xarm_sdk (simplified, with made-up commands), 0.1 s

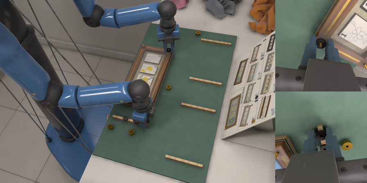R 452 -106 35, 0 0 -100, 0 -100 0, 21. L 446 272 65, 0 0 -100, -94 -35 0, 21. Base. Camera 724 -620 1074, -27 51 -82, 94 33 -11
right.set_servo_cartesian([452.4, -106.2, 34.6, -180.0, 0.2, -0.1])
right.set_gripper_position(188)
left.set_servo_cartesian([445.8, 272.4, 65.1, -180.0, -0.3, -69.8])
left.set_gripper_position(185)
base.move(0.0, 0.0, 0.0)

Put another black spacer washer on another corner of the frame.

right.set_servo_cartesian([452.2, -106.2, 34.6, -180.0, 0.2, -0.1])
right.set_gripper_position(0)
left.set_servo_cartesian([446.1, 272.5, 62.0, -179.9, -0.3, -69.8])
left.set_gripper_position(0)
base.move(-0.1, -0.1, 0.0)
